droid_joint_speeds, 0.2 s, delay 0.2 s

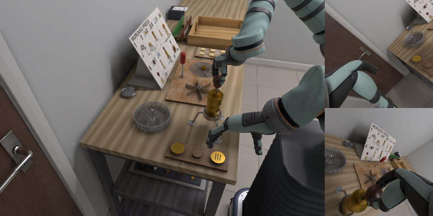R joints 135 41 -106 109 -115 114 -73, 442 -84 251, 0 0 -100, 50 -87 0, 32, tips 13 16 105, 17 60 105, 4 61 105. L joints 102 103 -61 139 121 -94 93, 381 261 319, 0 0 -100, -100 0 0, 81, tips 13 10 103, 18 -89 104, 3 -90 105. Torso joints 233. Base. Camera 440 589 709, 22 -70 -68, -96 -28 -2

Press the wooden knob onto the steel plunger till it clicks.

[-0.05, -0.01, -0.01, 0.03, -0.03, -0.03, 0.07, 0.79, 0.000, 0.000, 0.000, 0.000, 0.000, 0.000, 0.000, 0.000, 0.000, 0.00, 0.00, 0.00, 0.00, 0.00, 0.00, 0.00, 0.00, 0.000, 0.000, 0.000, 0.000, 0.000, 0.000, 0.000, 0.000, 0.000, 0.000, 0.000, 0.000, 0.00]
